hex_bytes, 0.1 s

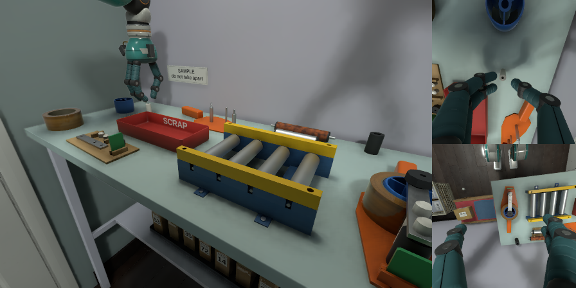R 218 -78 138, 0 100 -1, -79 0 61, 126, tips 0 -75 146, 12 74 147, -12 74 147. L -199 123 602, -1 100 0, 54 0 84, 23, tips 0 21 146, 12 -20 146, -12 -19 147. Base. Camera 190, 0 42 91, 100 0 0

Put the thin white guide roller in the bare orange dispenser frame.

8008008008008008000008008008008008008008008008007FD800874800800800DCD8007BF80080084180180083B801800800800
